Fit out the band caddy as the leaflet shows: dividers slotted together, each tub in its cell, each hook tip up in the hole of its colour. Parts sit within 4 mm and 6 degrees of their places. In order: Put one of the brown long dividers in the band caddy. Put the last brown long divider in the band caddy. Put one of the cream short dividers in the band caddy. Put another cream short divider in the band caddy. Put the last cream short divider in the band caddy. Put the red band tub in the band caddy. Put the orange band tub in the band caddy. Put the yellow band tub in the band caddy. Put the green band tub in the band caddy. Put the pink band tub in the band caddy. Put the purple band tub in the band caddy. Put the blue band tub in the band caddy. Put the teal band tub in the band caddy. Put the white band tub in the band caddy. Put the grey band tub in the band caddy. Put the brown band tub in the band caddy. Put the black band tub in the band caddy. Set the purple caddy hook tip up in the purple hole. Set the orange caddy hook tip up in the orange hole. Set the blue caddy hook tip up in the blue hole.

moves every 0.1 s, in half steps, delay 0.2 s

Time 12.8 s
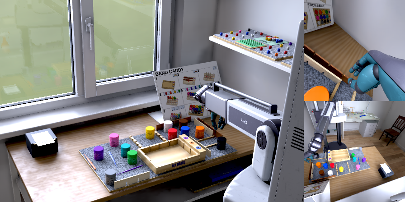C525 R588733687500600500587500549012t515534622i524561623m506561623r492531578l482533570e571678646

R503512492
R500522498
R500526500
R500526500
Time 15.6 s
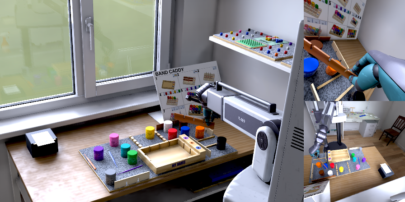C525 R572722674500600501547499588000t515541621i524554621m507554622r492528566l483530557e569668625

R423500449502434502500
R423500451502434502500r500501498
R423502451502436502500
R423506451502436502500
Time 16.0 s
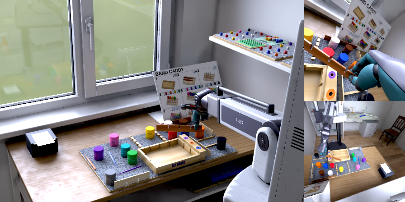C525 R555722663499600503499497600000t515541621i524554621m507554622r492528565l483531557e568667611

R430510454500438502500
R452526470500454502500
R476538486500474502500
R492528497500488502500
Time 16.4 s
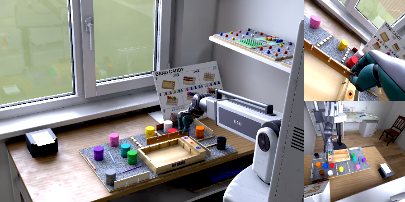C525 R540723653498600503455496589000t515541621i524554621m507554622r492529564l483531557e566668605

R498512500
hold
hold
R497508504500506500500
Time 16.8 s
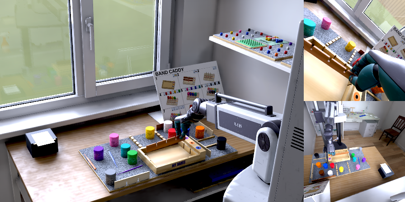C525 R539728652498600503448496585000t515541621i524554621m507554622r492529564l483531557e566673605

R497514508500510498500
R497514506
R500514502
R502514502
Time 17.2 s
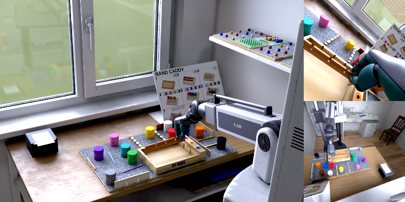C525 R538729652498600504451496587000t515541621i524554621m507554622r492529564l483531557e565674605

R502514502
R500510500
R498506500
R496504499
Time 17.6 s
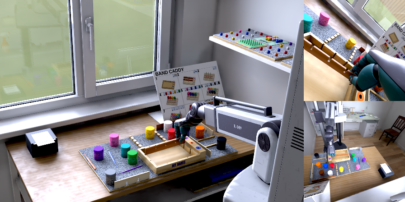C525 R538732653498600504452496588000t515541621i524554621m507554622r492529564l483531557e564676606

R496504499
R498506502497502504500
R500508502497502506500
R502510502497500504500
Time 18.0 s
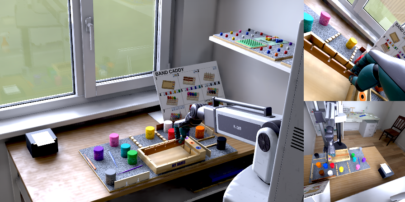C525 R538733652498600503452496588000t515541621i524554621m506554622r492529564l483531557e564677605

R502510502
hold
hold
hold
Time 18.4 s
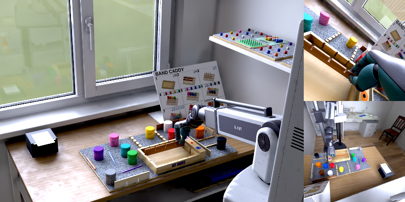C525 R538735652496600502453496588000t515541621i524554621m506554622r492529564l483531557e565679606

R498510502
R500518500
R500520500
R500518502t506531481i496484493m498484491
R498512502t502511495i499495498m499494497
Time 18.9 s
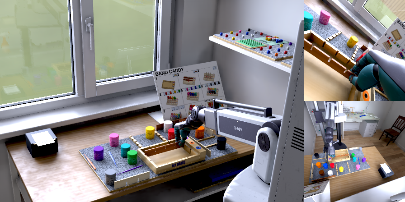C525 R538737652496600502453496588000t515541621i524554621m506554622r492529564l483531557e565681606

R500508502t500499500i501500500m500501500r500500501
Ri501500500r500500501
Ri500501500m500501500r500500499
Rt500500499r500500499
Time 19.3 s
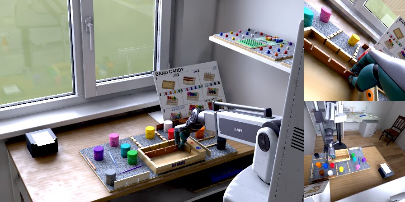C525 R538740652496600502452496588000t515541621i524554621m507555622r492529564l483531557e565683606

Rt500498500i499502501m500503500
Rt500494500i499506502m500507500r500500503l500500503
Rt500494500r499501507l500500504
Rt500496500m500503500r499501505l500500509
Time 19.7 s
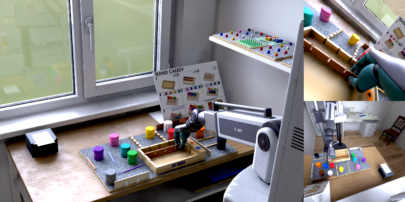C525 R538740652496600502453496588003t515538621i524556621m507557622r493529565l483531557e565683606

R498500500t500499500i500501500l500499507
R498492500m500499500r499502507l500501508
R500470502
R498450510r500501504l500502505
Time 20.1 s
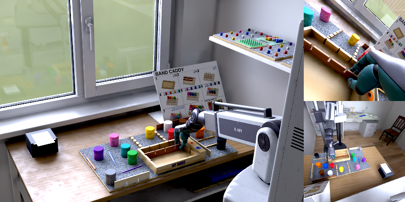C525 R538740652496600502453496588014t515533621i523562623m507562622r492530571l482531564e565683606

R495438530r500500502
R493442558500498498500
R488466589
R484490611498498498500
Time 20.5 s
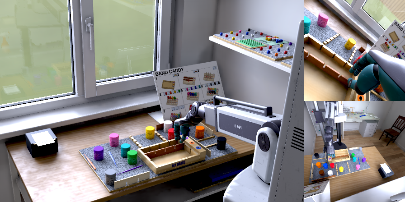C525 R538730655496600502453496588013t515533621i523562622m507562622r491531578l482532569e565675608

R485500621
R485502621500500498500
R485500621500498498500
R485502619500498498500
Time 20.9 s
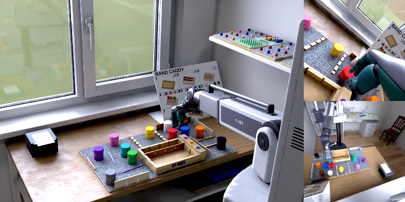C525 R536726674497600501451498587013t515533621i523562622m507562622r491531578l482532570e561672631

R485512617
R486524599500500498500
R492536565
R497538534
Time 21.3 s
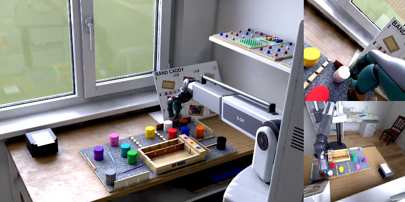C525 R533726700499600500450500587013t515533621i523562622m507562622r491531578l482532570e557673657

R498522510
hold
hold
hold
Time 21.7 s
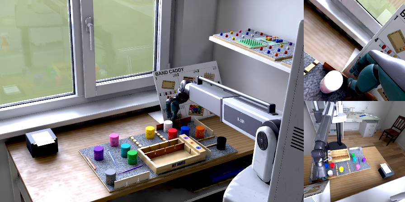C525 R531733712500600499450500587013t515533621i523562622m507562622r491531578l482532570e555679666

hold
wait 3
R502474500
R506446503
R522426514
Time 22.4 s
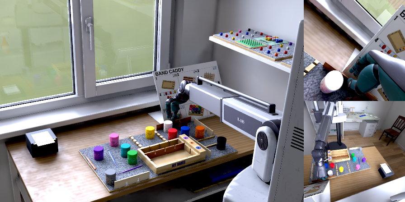C525 R531733712500600500450500587013t515533621i523562622m507562622r491531578l482532570e555679666

R541424525
R548456528500498500500
R543492525
R526506516
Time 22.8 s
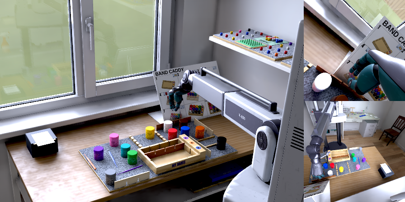C525 R535721714500600500450500587013t515533621i523562622m507562622r491531578l482532570e560666668

hold
hold
R500500500
R500496500
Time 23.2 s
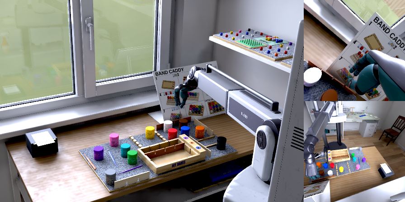C525 R542718718500600500449500586013t515533621i523562622m507562622r491531578l482532570e565666672

R500478498
R501454494
R506428477
R513418454
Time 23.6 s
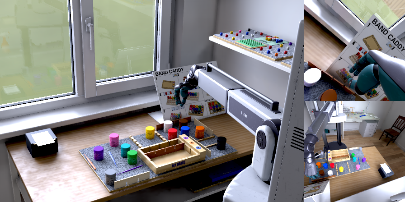C525 R542715718500600500450500586013t515533621i523562622m507562622r491531578l482532570e565664671

R524442425
R529476409
R524500423
R516514450
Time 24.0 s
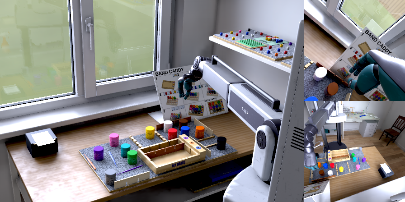C525 R546701706500600500450499586013t515533621i523562622m507562622r491531578l482532570e568651661

R507514479
hold
hold
hold
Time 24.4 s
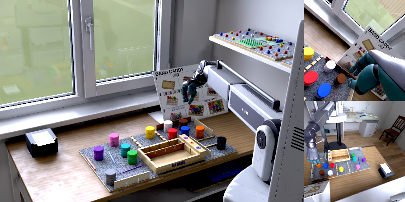C525 R549703696499600500450499586013t515533621i523562622m507562622r491531578l482532570e572652649

R486520510
R474542522
R460568538
R448584548500502498500
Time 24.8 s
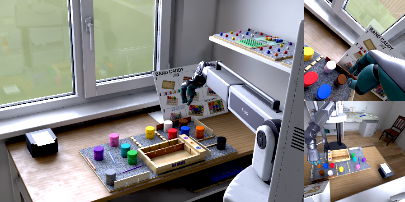C525 R548705697500600500450500586013t515533621i523562622m507562622r491531578l482532570e571654650

R439590553
R441584551
R458568538
R476552521
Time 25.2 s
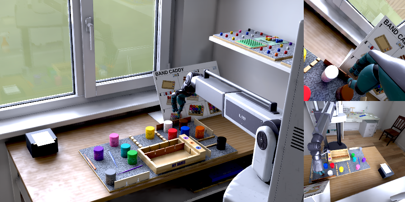C525 R538722707501600499450501587013t515533621i523562622m507562622r491531578l482532570e561668661

R491526507
R498508502
hold
hold
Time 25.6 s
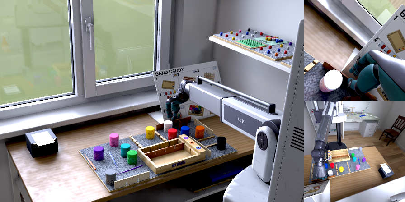C525 R532733712501600500450500587013t515533621i523562622m507562622r491531578l482532570e555678666

R498510500
R498522502
R498526502
R500526500
R500524500
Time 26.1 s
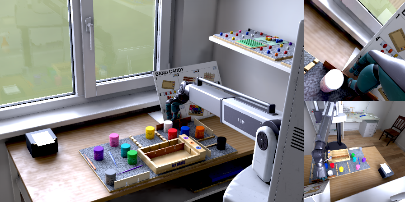C525 R532735712500600500450500587013t515533621i523562622m507562622r491531578l482532570e555680666

R500520500t500501500i500501500m500499500
R500512500t500504501i500498500m500496501
R498506500
R498504500t500504500m500495500
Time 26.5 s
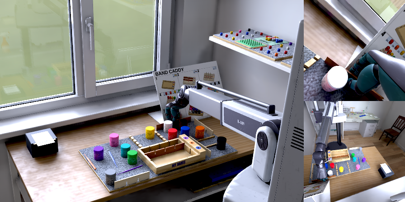C525 R532741713500600500450500587013t515533621i523562622m507562622r491531578l482532570e555685667

Rt500505500i500497500m500494500
Rt500505500i500496499m500494500
Ri500496499m500495500
Rt500499499i500496499m500500499
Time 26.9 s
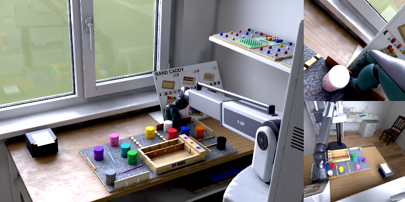C525 R531742712500600500450500587006t515537622i523560622m507557623r491531578l482532570e555686666

hold
Ri500497499
Rt500503499i500501500m499497499
Rt502520492i498494498m499489495r500499497l501500499
